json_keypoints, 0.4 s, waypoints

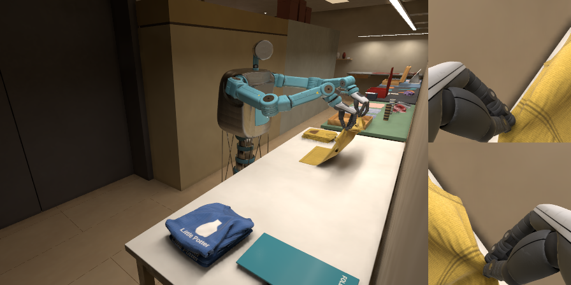R 671 -120 1052, 9 2 -100, 95 30 9, 0, tips 16 38 125, 21 51 126, 6 47 125. L 673 208 1052, 9 -3 -100, -94 32 -10, 0, tips 12 -44 124, 21 -44 123, 3 -49 126. Base. Camera 911 -1473 1413, -60 73 -34, 78 63 -1
{"right": {"points": [660.8, -122.9, 1171.2, 662.0, -123.0, 1050.8, 681.0, -117.0, 1052.7], "thumb": [15.7, 38.1, 125.1], "index": [21.4, 50.5, 125.7], "middle": [5.8, 47.1, 125.3]}, "left": {"points": [662.3, 211.9, 1171.6, 663.8, 211.2, 1051.2, 682.7, 204.9, 1053.1], "thumb": [11.8, -43.5, 123.5], "index": [20.9, -43.8, 123.3], "middle": [3.2, -49.4, 125.9]}, "base": [0.0, 0.0, 0.000]}

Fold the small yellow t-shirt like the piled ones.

{"right": {"points": [661.5, -122.8, 1207.9, 662.8, -123.0, 1087.5, 681.8, -117.0, 1089.4], "thumb": [19.0, 73.1, 108.4], "index": [18.5, 27.4, 113.7], "middle": [4.7, 35.7, 118.8]}, "left": {"points": [662.9, 211.8, 1208.4, 664.4, 211.4, 1087.9, 683.7, 204.9, 1089.9], "thumb": [18.9, -73.5, 108.1], "index": [17.5, -25.8, 113.5], "middle": [5.2, -37.2, 119.1]}, "base": [-0.1, -0.1, 0.000]}
